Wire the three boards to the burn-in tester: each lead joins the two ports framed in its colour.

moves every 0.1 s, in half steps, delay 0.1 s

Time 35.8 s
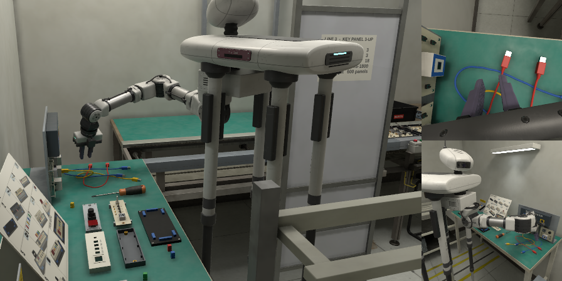C516 R369648695480592533586500551025e448575734

R507512552498560499500e493512497
R504508539498546499500e497502497
R506506525498530499500
R503502513500514500500
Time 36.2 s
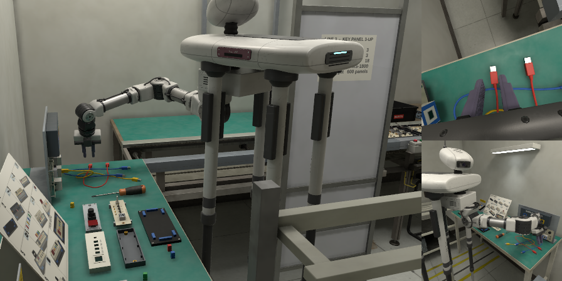C516 R370650704493593536598500519025e447577733

hold
hold
hold
R500512497500500500500
R500522497500502500500
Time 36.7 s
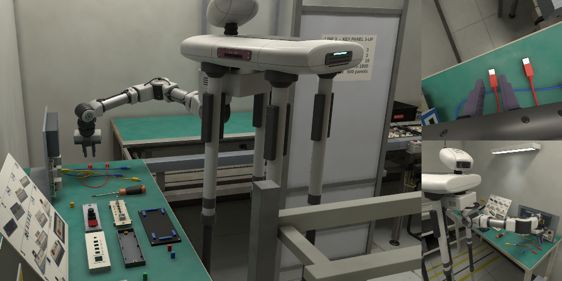C516 R370650704493593537599500517025e447578733

R500536497
R498544496500504500500
R500544497
R500536497
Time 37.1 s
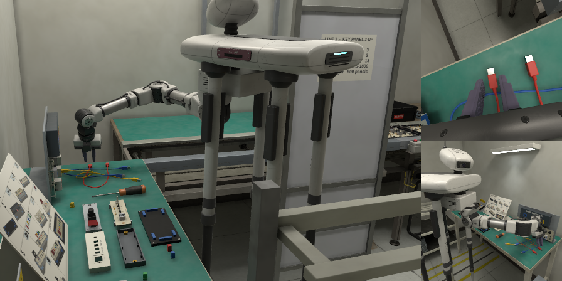C516 R370658704495593537599500515025e446583732

R500524500e495506496
R500514500
R500506500
hold
